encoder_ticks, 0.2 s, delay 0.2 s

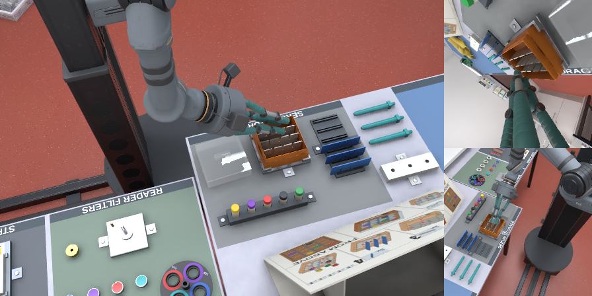R joints 32 80 66 112 -96 -62 109, 312 -376 87, 79 1 -61, -61 -1 -79, 14. Torso joints 778. Camera 88 -939 924, 8 54 -84, 97 -24 -6
2408,2954,2803,3323,951,1342,3284,14,778

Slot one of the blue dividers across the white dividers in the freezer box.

2366,2838,2792,3232,1020,1364,3410,14,778
